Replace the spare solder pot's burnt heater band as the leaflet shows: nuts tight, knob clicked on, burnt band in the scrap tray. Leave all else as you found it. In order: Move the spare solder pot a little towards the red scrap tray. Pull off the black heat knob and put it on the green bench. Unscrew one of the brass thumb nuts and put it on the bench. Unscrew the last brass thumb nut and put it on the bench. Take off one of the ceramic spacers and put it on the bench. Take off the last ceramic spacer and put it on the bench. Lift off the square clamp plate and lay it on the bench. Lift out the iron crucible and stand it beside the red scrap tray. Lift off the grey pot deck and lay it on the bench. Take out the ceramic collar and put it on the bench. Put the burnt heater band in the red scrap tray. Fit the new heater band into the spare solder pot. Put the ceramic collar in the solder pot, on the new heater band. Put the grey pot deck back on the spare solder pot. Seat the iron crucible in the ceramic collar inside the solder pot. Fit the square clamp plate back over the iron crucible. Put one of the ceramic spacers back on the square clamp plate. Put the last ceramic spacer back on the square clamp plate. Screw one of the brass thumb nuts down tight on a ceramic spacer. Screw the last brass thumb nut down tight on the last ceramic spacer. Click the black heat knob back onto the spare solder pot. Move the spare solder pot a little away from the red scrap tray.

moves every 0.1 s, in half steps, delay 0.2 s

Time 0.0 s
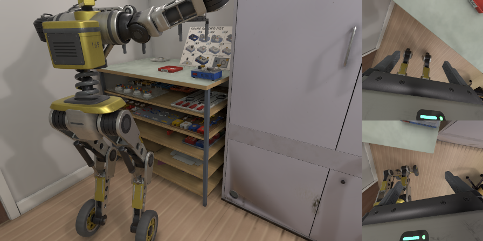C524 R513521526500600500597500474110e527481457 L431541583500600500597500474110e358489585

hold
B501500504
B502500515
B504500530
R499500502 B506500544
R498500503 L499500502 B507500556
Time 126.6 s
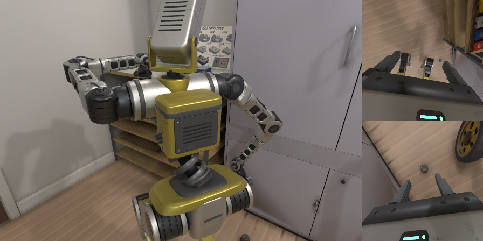C524 R578722472520594472419500441062e594605471 L455595508500600500591500541110e398542464

R500540500e499542502 L500540500e500540500
R500538500e500540500 L500538500e500538500
R500538500e500540500 L500538500e500538500
R500540500e500542500 L500540500e500540500
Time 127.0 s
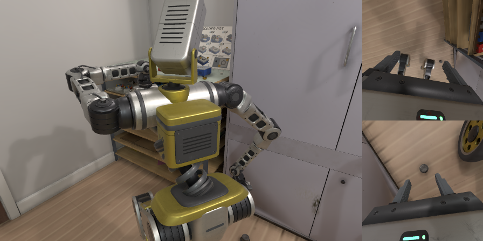C524 R578729472520594473419500441062e594614472 L455602508500600500591500541110e398551464

R500540500e500542500 L500540500e500542500
R500540500e502540501 L500540500e500540500
R500542500e499542502 L500542500e500542500
R500542500e500542500 L500542500e500542500
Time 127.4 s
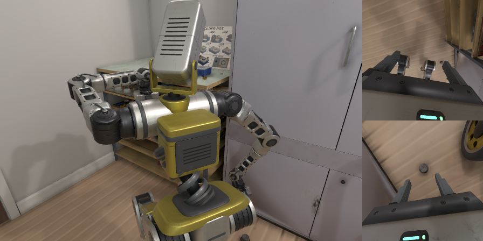C524 R578739472520594472419500441062e594622472 L455612508500600500591500541110e398559464

R500540500e500542500 L500542500e500542500
R500540500e500542500 L500540500e500540500
R500540500e500542500 L500540500e500540500
R500538500e502540501 L500538500e500540500
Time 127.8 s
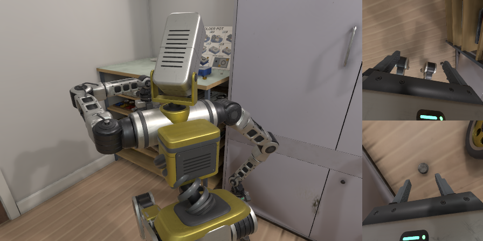C524 R578747472520594472419500441062e595631472 L455621508500600500591500541110e398568464

R500532500e506534502 L500532500e501536498
R500524500e506528502 L500524500e501528498
R501516498e503518500 L500516500e500520500
R500508500e500510500 L500508500
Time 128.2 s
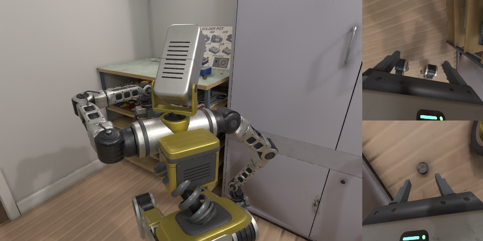C524 R578755472520594473419500441062e595639472 L455629508500600500591500541110e398576464

hold
hold
hold
R506518492
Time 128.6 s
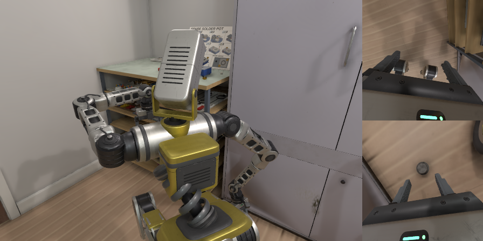C524 R578757472520594472419500441062e596641472 L455631508500600500591500541110e398579464

R511534486500498497500
R515544478
R516546480500500500500
R516550480
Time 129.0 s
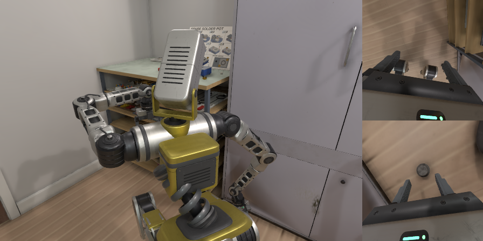C524 R580762470521594472420500441062e594644471 L455631508500600500591500541110e398579464

R512552484
R509554489
R506554492
R502548497
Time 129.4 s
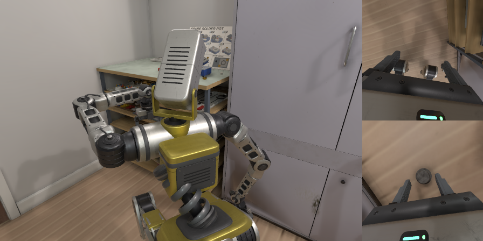C524 R583773466520594472419500441062e587651468 L455631508500600500591500541110e398579464

R500536500
R501520498
hold
hold
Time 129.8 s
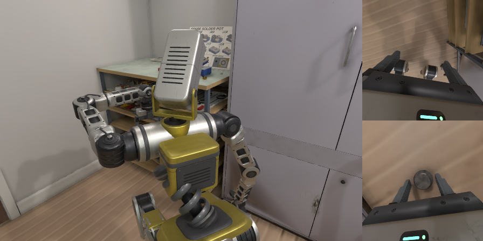C524 R584782465520594472419500441062e575659466 L455631508500600500591500541110e398579464

hold
R500500500500500500460
R500500500500500500460
R500500500500500500460
R500500500500500500490
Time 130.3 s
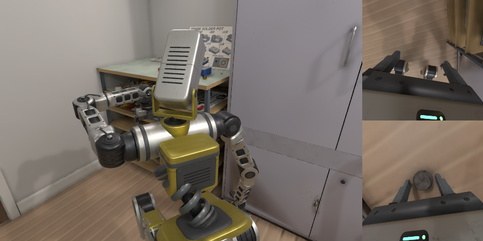C524 R584782465521594472419500441062e574660465 L455631508500600500591500541110e398579464

R500490500500500500490
R502472501500500500490
R502452501
R498434503
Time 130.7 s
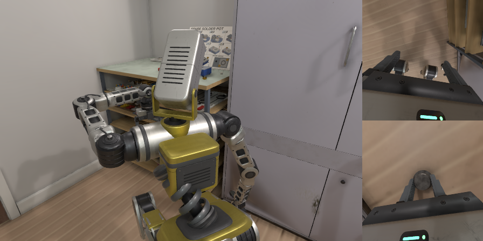C524 R583782465520594472419500441039e575659465 L455631508500600500591500541110e398579464

R492428507
R490430512
R486436514
R485442516
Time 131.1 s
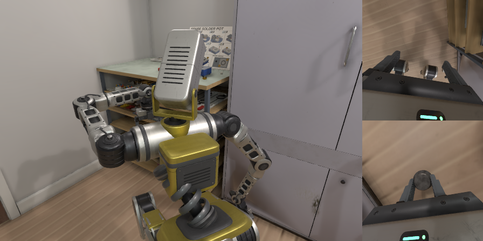C524 R583769466521594473419501441039e589649468 L455631508500600500591500541110e398579464

R488458511
hold
R500496500
hold
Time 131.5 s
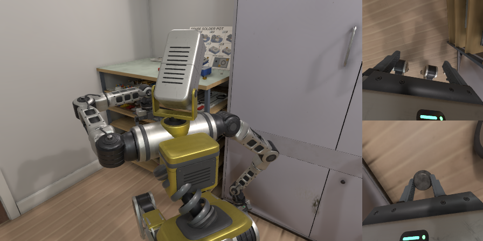C524 R580757469520594473419500441039e596640471 L455631508500600500591500541110e398579464

hold
R499496502 L500498500
R500492500e500492500 L500494500e500492500
R500484500e500486500 L500486500e500484500
R500478500e500478500 L500478500e500478500
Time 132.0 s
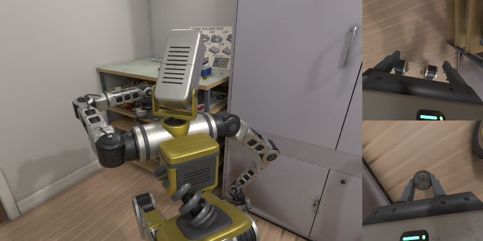C524 R580757469520594472419500441039e597640471 L455630508500600500591500541110e398579464

R500470500e500472500 L500472500e500472500
R500462500e500464500 L500466500e500464500
R500456500e502458501 L500460500e500458500
R500452500e503454502 L500454500e500456500
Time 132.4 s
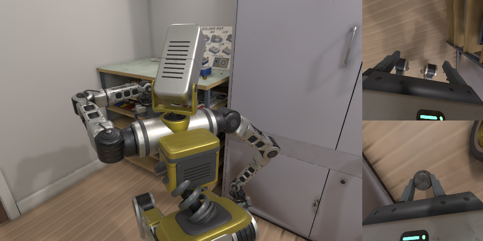C524 R580753469520594472419500441039e597636471 L455626508500600500591500541110e398575464

R500446500e506448502 L500446500e500454500
R500448500e504450501 L500450500e500454500
R500452500e502454501 L500454500e500454500
R499456502e500456500 L500458500e500456500
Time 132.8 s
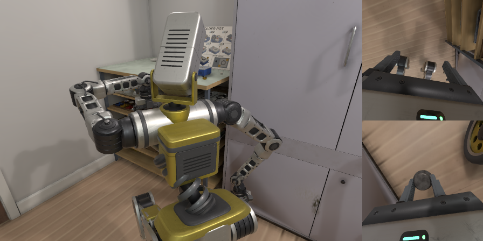C524 R580741469520594472419500441039e597626472 L455615508500600500591500541110e398565464

R499454502e502454501 L500454500e500456500
R500456500e500458500 L500458500e500458500
R500456500e500456500 L500460500e500458500
R500456500e500456500 L500458500e500458500
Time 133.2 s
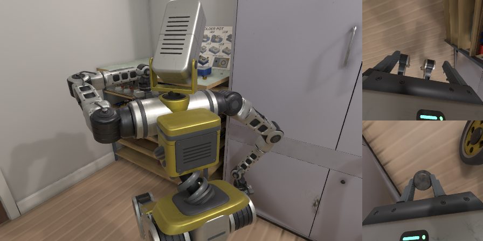C524 R580732469520594472419500441039e598616472 L455605508500600500591500541110e398556464

R500454500e502454501 L500456500e500456500
R500456500e502456501 L500458500e500458500
R500456500e500458500 L500460500e500458500
R499454502e500456500 L500456500e500458500
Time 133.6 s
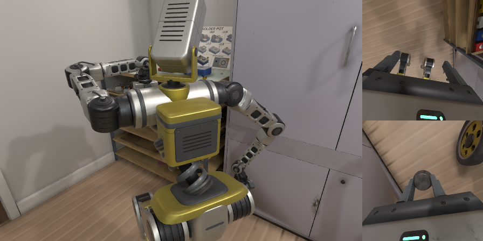C524 R580724469520594472419500441039e598607472 L455597508500600500591500541110e398546464

R500456500e500456500 L500456500e500456500
R500458500e499458502 L500460500e500458500
R500456500e502456501 L500458500e500458500
R499454502e502456501 L500458500e500458500
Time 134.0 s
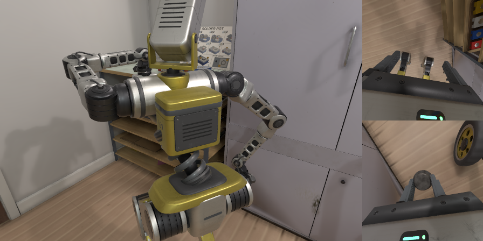C524 R580713469520594472419500441039e598598472 L455587508500600500591500541110e398537464

R500456500e500458500 L500458500e500458500
R500456500e500456500 L500456500e500458500
R500456500e500456500 L500458500e500458500
R500454500e502456501 L500458500e500456500
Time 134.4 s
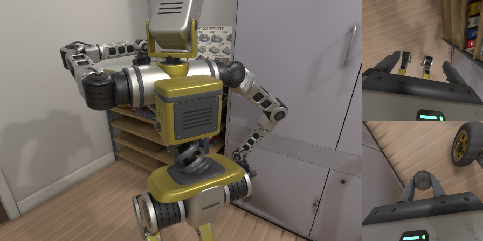C524 R580704469520594472419500441039e598589472 L455578508500600500591500541110e398528464

R500458500e500458500 L500460500e500458500
R502456501e500458500 L498458499e500458500
R500456500e500456500 L498458499e500458500
R500454500e500456500 L500456500e500456500
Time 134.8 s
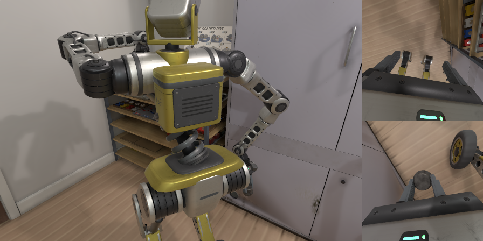C524 R580695469520594472419500441039e598580472 L455569509500600500591500541110e398519464

R500454500e502454501 L500456500e500456500
R500456500e502456501 L500458500e500458500
R499456502e502458501 L500458500e500458500
R499458502e500458500 L500458500e500458500
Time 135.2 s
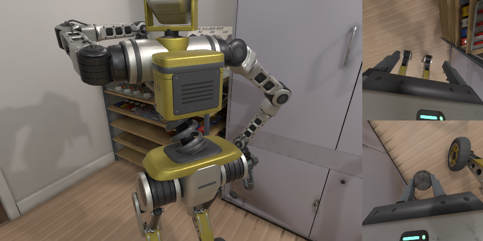C524 R580686469520594472419500441039e598571472 L455560508500600500591500541110e398510464

R500456500e500456500 L500458500e500458500
R500456500e500456500 L500458500e500458500
R500454500e502456501 L500458500e500458500
R500458500e500458500 L500460500e500460500
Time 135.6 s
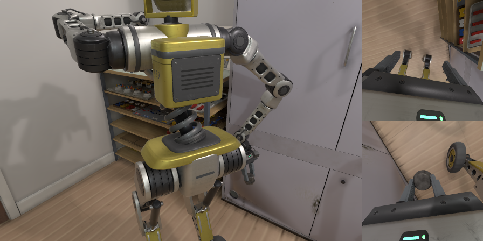C524 R580677469520594472419500441039e598562472 L455551508500600500591500541110e398501464

R500464500e496462499 L500466500e500462500
R500472500e494470498 L500472500e499466502
R500478500e496478499 L498480499e500476500
R500486500 L498488499e498486499
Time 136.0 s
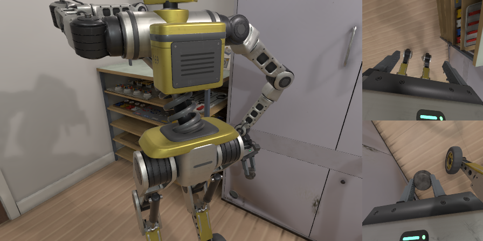C524 R580669469520594472419500441039e597553471 L455543508500600500591500541110e398492464

hold
R500496500
hold
hold
hold
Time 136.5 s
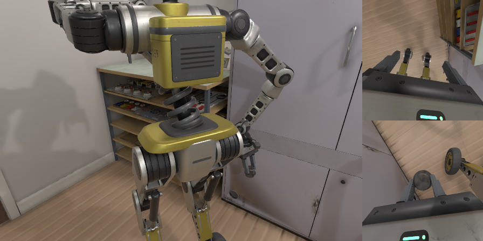C524 R580667469520594472419500441039e597550471 L455541508500600500591500541110e398489464

R494474508502500501500
R486450517503500502500
R480430528506500502500
R475418531505500504500
R474412536505500504500
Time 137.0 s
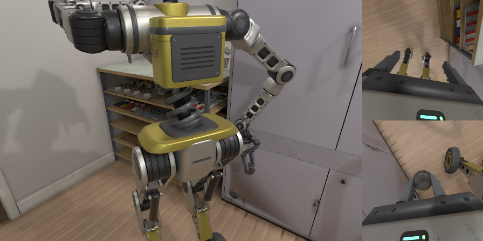C524 R579662471520594474419500441039e599547473 L455541508500600500591500541110e398489464

R474412533506502505500
R475412534506502505500
R475410531505500504500
R474410536505500504500
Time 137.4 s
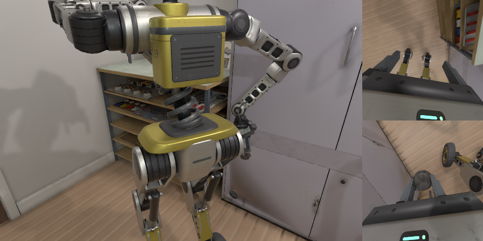C524 R573645478517596478419501441039e605534477 L455541508500600500591500541110e398489464

R475412534506500505500
R477412532506500505500
R475410531505502504500
R475410531505502504500
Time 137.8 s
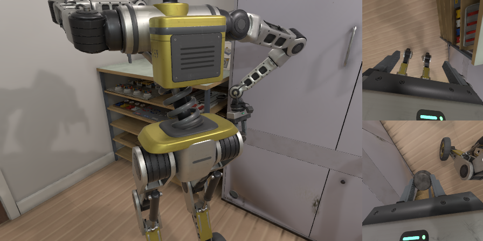C524 R568626485514597482419501441039e608519481 L455541508500600500591500541110e398489464

R477410532506500505500
R477410532506500505500
R478410531505500504500
R478410531505500504500
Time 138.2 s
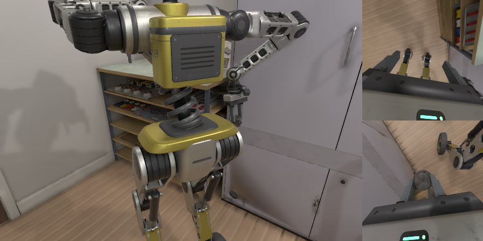C524 R563607492510599486419500442039e608504484 L455541508500600500591500541110e398489464

R478410531506502505500
R478408531506502505500
R481408531506500502500
R481410531506500502500
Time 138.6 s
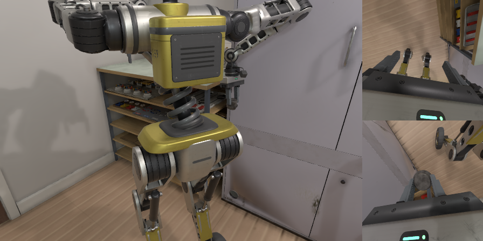C524 R559590498507599490418500442039e607489483 L455541508500600500591500541110e398489464

R481410531505500504500
R479408529505500504500
R479408529506500505500
R482410529506502505500
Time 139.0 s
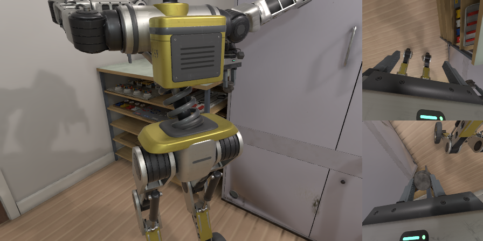C524 R554568505505600494418500443039e606478477 L455541508500600500591500541110e398489464

R482412529505502504500e503498490
R483426525503500502500
R488444518503500502500
R494468511
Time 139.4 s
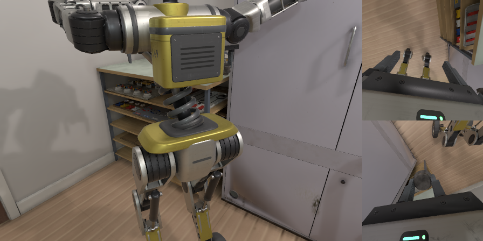C524 R550551510502600498417500443039e607475473 L455541508500600500591500541110e398489464

hold
hold
hold
B499500500
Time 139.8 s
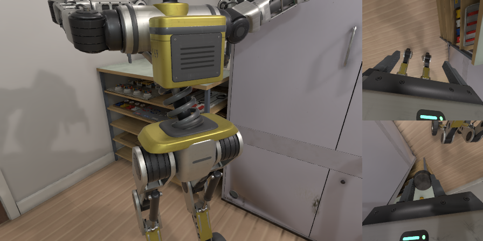C524 R548541513500600500418500443039e607475473 L455541508500600500591500541110e398489464

B490500500
B476500500
B465500500
B464500500
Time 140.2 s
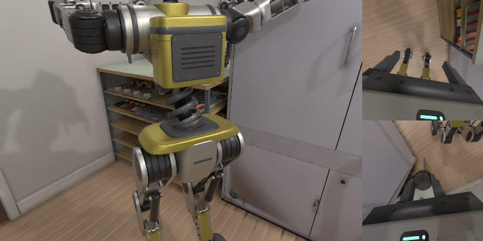C524 R549542512501600499417500443039e607475472 L456541507500600500591500541110e399489463

B474500500
B490500502
R498498503500500500500 B500500509
B503500520
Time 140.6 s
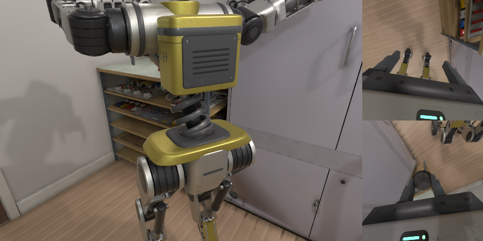C524 R555542499500600500418500443039e613475460 L462540494500600500591500541110e404489451

B501500533
R498498499 B500500545
L498500499 B500500555
B500500563
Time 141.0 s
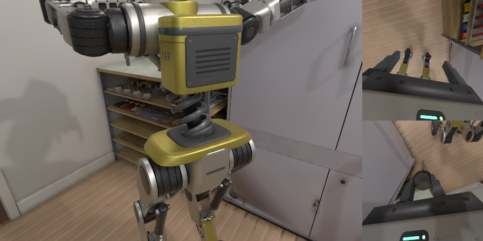C524 R547542503500600500422500438039e609475466 L455541492500600500588500547110e402489445

B500500570
B499500575
L498500499 B499500578
B500500579
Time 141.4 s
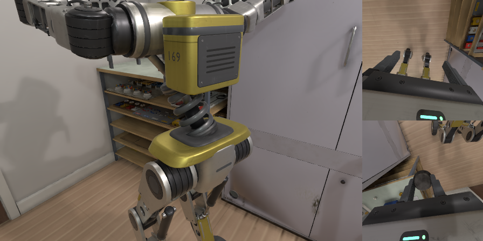C524 R527542510500600500435500424039e596475484 L439541481500600500577500563110e395489426

B500500578
B500500575
B500500570
B500500563
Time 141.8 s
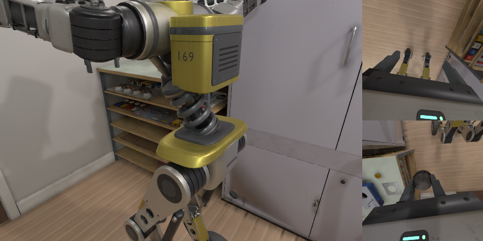C524 R501542513500600500454500411039e575475504 L422541464500600500561500580110e393489401

B500500554
B500500544
B500500533
L502500501 B500500521
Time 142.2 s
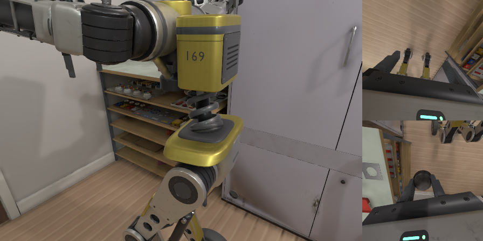C524 R482542511500600500471500404039e554475516 L413541448500600500545500589110e395489380

hold
R502498501 B504500498
L502500501 B510500492
L499500502 B518500487
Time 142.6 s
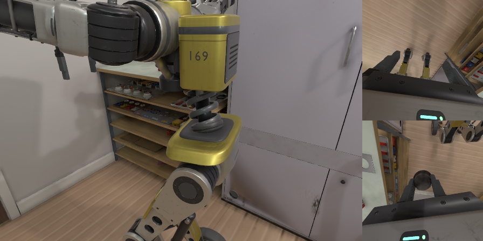C524 R476542509500600500476500403039e547475519 L410541444500600500541500591110e397489373

B526500482
R500498500 B533499477
L499500502 B539499472
R502498501 B545498467
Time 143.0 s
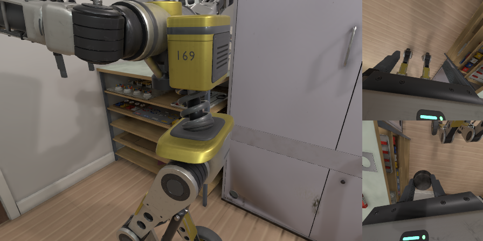C524 R473542514500600500472500404039e545475520 L405541452500600500545500589110e390489380

B551498463
B556498459
B560498456
B564497453
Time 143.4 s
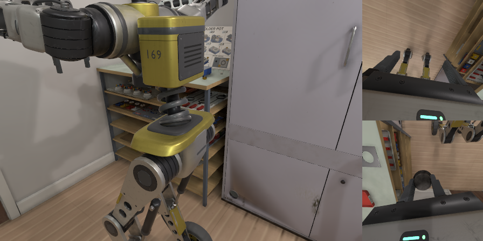C524 R468542524500600500464500407039e539475524 L394541468500600500552500585110e372489399

L502500501 B568497450
B571497448
B573497447
B573496447
